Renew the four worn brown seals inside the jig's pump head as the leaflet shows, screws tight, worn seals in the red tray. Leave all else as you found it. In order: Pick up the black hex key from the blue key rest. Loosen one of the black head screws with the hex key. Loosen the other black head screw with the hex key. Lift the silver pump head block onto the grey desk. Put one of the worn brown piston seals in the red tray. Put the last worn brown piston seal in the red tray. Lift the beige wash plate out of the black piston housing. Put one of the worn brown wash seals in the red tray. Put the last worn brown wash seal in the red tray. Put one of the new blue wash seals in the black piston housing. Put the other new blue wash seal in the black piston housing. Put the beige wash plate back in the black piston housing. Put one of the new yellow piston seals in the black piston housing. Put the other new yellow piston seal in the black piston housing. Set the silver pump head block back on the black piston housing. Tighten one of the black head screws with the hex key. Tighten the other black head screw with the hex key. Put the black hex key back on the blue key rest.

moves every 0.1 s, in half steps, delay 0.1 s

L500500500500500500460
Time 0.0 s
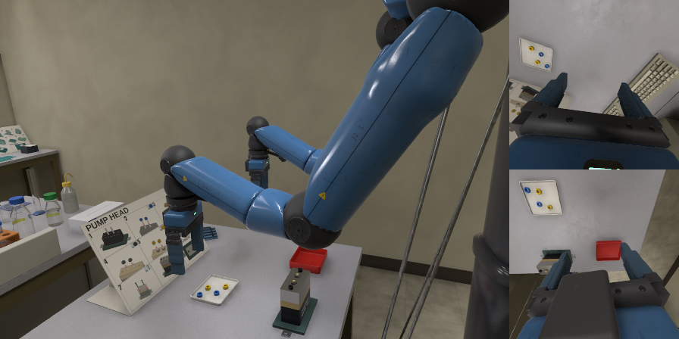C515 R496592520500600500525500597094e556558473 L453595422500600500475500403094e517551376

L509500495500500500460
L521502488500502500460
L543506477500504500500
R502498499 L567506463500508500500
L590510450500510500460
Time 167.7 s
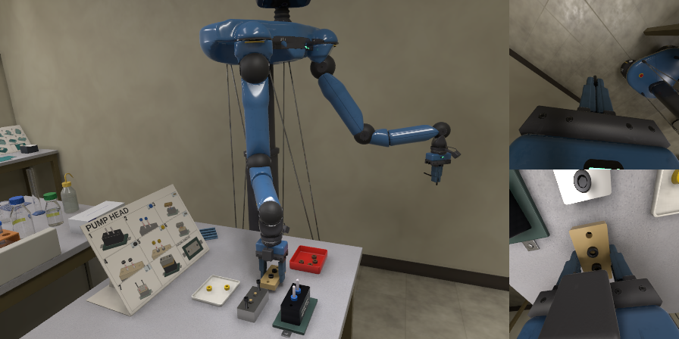C515 R503653493500600500408500540054e496577572 L697618616500600500402500482006e620563637

R503428490
R505426486
R508426478
R511434466
R516444455
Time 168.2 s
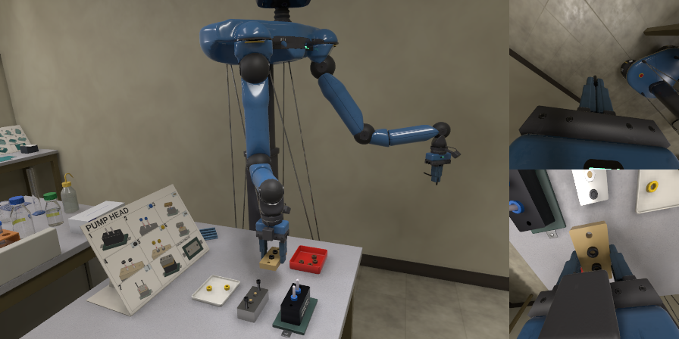C515 R505633489500600500408500540054e496577568 L697618616500600500402500482006e620563637

R519456442
R523472434
R526486429
R525496428
R525500428
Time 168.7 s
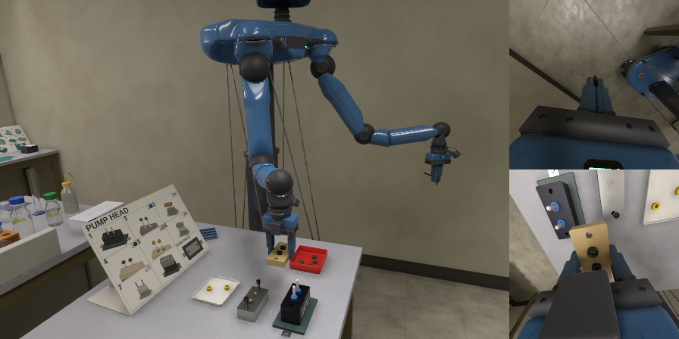C515 R511625472500600500408500540054e500573549 L697618616500600500402500482006e620563637

R524504430
R522508437
R518512448
R511512466
R507508482
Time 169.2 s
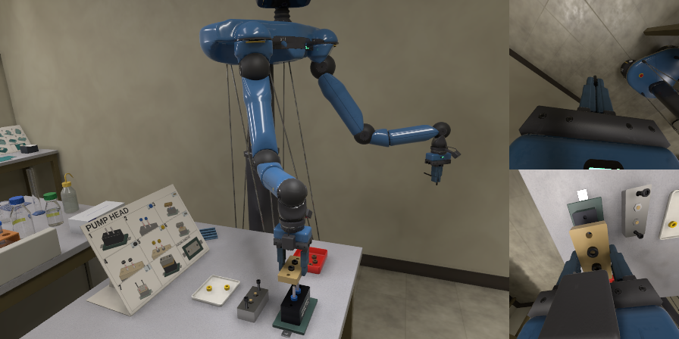C515 R517627456500600500408500540054e503567535 L697618616500600500402500482006e620563637

R502502493
hold
hold
R500506503
R500514503
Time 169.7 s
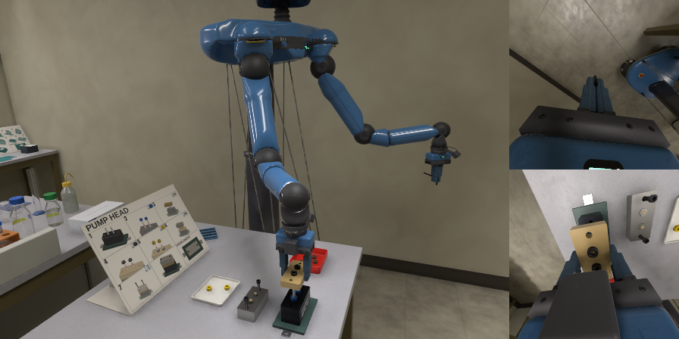C515 R518629454500600500408500540054e503565532 L697618616500600500402500482006e620563637

R500520503
R498520501
R498518501
R498518501
R500516500
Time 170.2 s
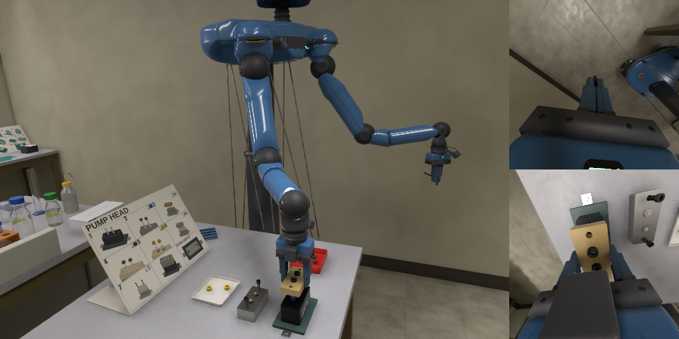C515 R518635454500600500408500540054e503565532 L697618616500600500402500482006e620563637

R500516500
R500516500
R498518501
R501522502
R501524502
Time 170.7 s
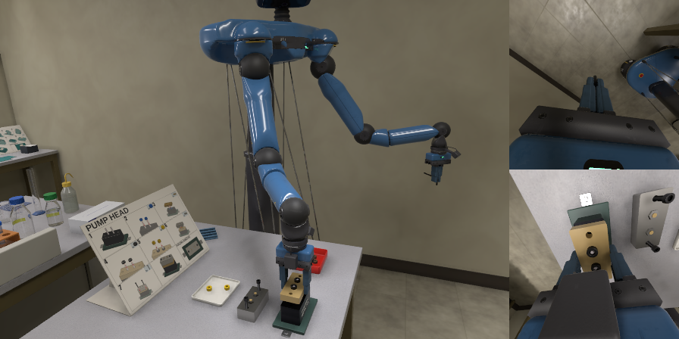C515 R518641454500600500408500540054e504565531 L697618616500600500402500482006e620563637

R501518502
R498512501501500502517
R498506501
R501502502500500500500
hold
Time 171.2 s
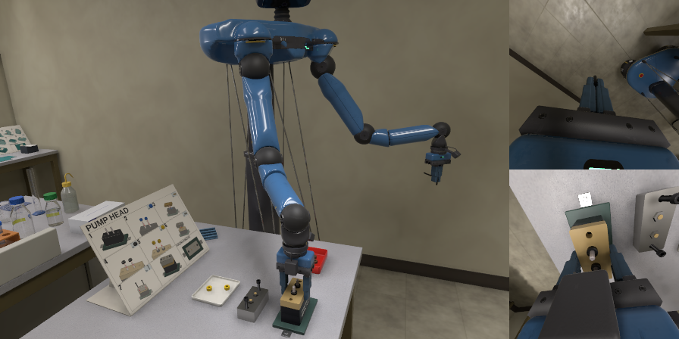C515 R518643454500600500408500540054e504564530 L697618616500600500402500482006e620563637

hold
hold
hold
hold
R498486501
R498472501
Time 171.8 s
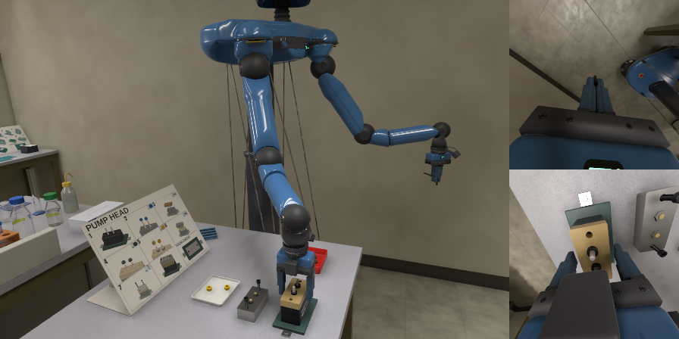C515 R518644454500600500408500540071e504564530 L697618616500600500402500482006e620563637

R500454500
R499438498
R492432503500506500500
R485436509500512500460
R469448519500526500460
